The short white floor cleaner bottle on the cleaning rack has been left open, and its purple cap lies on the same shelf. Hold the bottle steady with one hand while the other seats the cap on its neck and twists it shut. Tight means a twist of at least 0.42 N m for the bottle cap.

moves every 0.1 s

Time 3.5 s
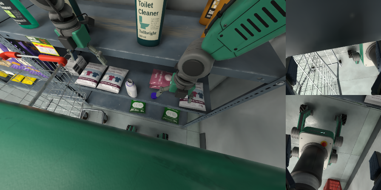C562 R535592298500600500598500478116e564462273 L446569329500600500597500478116e381473296

R501499499 L501498499
B495502500
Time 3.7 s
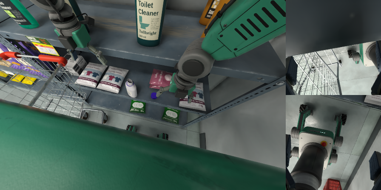C562 R535592298500600500598500478116e564462273 L446569329500600500597500478116e381473296

B483508500
B470514500
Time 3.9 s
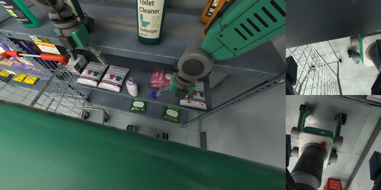C562 R535592298500600499598500478116e564462274 L446569329499600500597501478116e380473296

B464517500
B468516500
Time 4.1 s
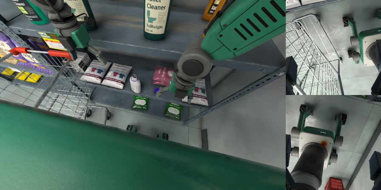C562 R535592298500600500598500478116e565462276 L446568329500600500597500478116e381473298

B481510500
hold
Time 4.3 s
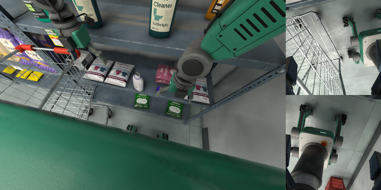C562 R536592298501600500598499478116e566462274 L447569330501600500597499477116e382473296

hold
hold
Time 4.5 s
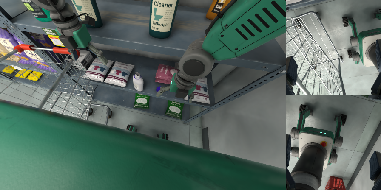C562 R536592298500600500598500478116e565462273 L447569329500600500597500478116e382473295

R502498497
hold
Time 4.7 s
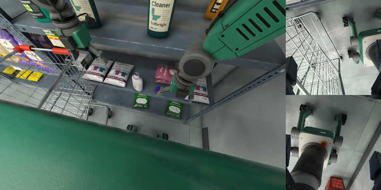C562 R536592298500600500598500478116e564462273 L447569329500600500597500478116e381473296

hold
hold
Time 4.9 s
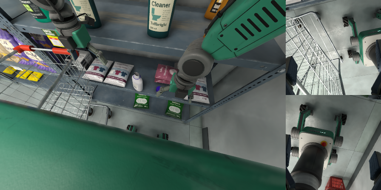C562 R535592298500600500598500478116e564462273 L446569329500600500597500478116e381473296

hold
hold
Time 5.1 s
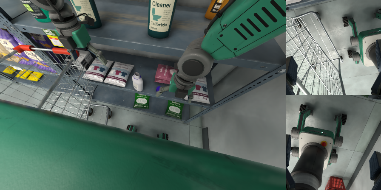C562 R535592298500600500598500478116e564462273 L446569329500600500597500478116e381473296

hold
R501505501 L504506500504503499500
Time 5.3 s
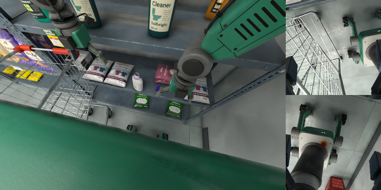C562 R535592298500600500598500478116e564462273 L447569330500600501597500477116e381473296

R500511503500499501493 L508515502509506498500
R499517506500497500500 L512523504513509497500
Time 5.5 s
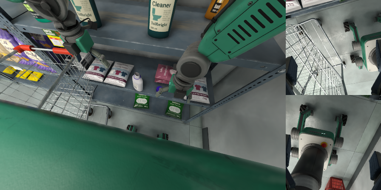C562 R535596299500600500598500479116e563464275 L449574331502600509596500472116e382473297

R499522508500497500488 L515528505517511495496
R499524508501497500500 L516531504518512493500
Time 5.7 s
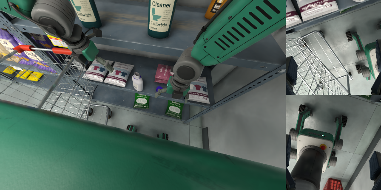C562 R535601301500600500598500481112e561468279 L452581332508597521593501463116e385473300

R500523508501497500483 L516531503516512492494e499525523
R499524509500497500500 L517532503516513491500e480552527
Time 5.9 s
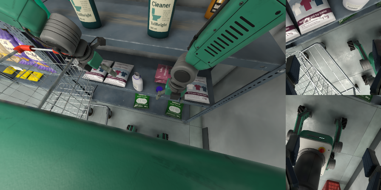C562 R534607303500600500599500484099e558472282 L455588333516594531589500454110e386478305

R498525509500497500500 L518534506518513490500e474568527
R499527509501497500495e496526517 L518535508519513488500e475573521
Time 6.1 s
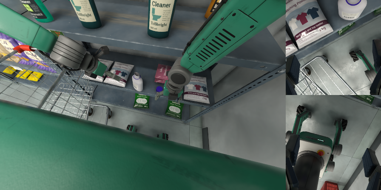C562 R534613305500600500599500486096e556477286 L459596334526587541584500446110e381491311

R499527509501496500500e501528518 L520535508519514487500e476574514
R499528510500496500495e501530518 L521536510518514486496
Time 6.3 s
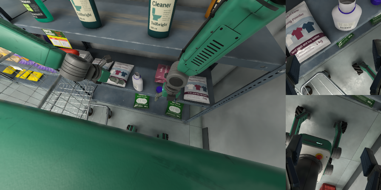C562 R534619308500600500599500489091e556483290 L464604336539578548577500437107e377507314

R499528510500497500500e499529516 L520536511517514485500
R499528509501497500495e502530515 L519536511517514484500
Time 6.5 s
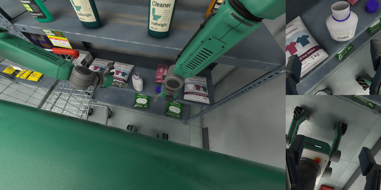C562 R533626310500600500600500492086e556490293 L469612339553567552570500429106e373522315

R499527509501497500500e508531515 L519535511516514483500
R500525509500497500497e511530514 L517533511514513484497
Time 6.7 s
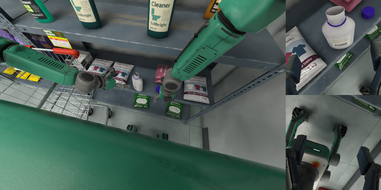C562 R533632313500600500600500494081e557497297 L471614340559561553567500426103e371531315

R499492498500501500500e499493497 L503495502501501498500
Re494479491
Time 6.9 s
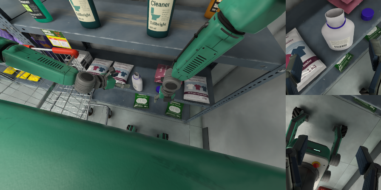C562 R533629311500600500600500493081e557497297 L472614340560560553566500425103e371531314

hold
hold
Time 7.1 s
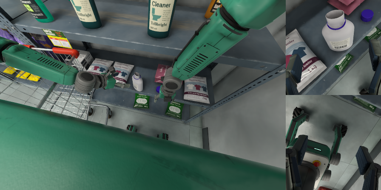C562 R533629311500600500600500493081e556495296 L472614340560559553566500425103e371531314

hold
L500499500
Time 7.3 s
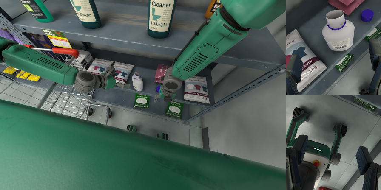C562 R533629311500600500600500493081e556495296 L472614340560559553566500425103e371531314

Le504497503
Re502501501 Le511488509
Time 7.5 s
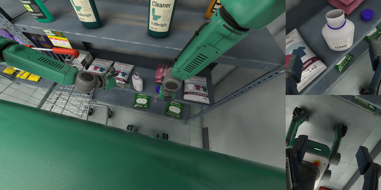C562 R533629311500600500600500492081e557495296 L472614340560559553566500425103e372531314

Le519479514
Le524476516
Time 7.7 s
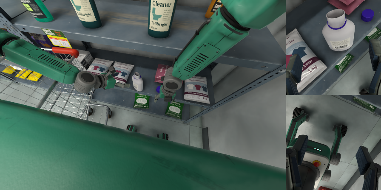C562 R533629311500600500600500492081e557494295 L472613340560559553566500425103e376526317

Le527475516
Le530474516
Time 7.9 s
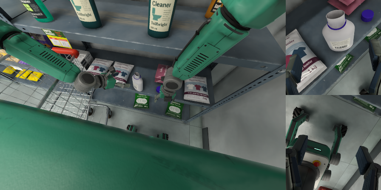C562 R533629311500600500600500492081e557494295 L472614340560559553566500425103e381521321

Le535474516
Le537474515
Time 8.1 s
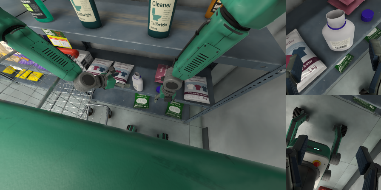C562 R533629311500600500600500492081e557494295 L472614340560559553566500425103e389515324

Le539477513
Le542479511
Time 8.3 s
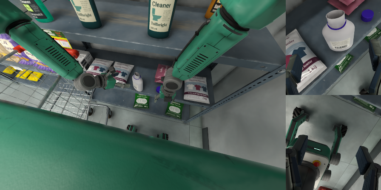C562 R533629311500600500600500493081e557494295 L472614340560559553566499425103e397510327

Le546480510
Le550482508
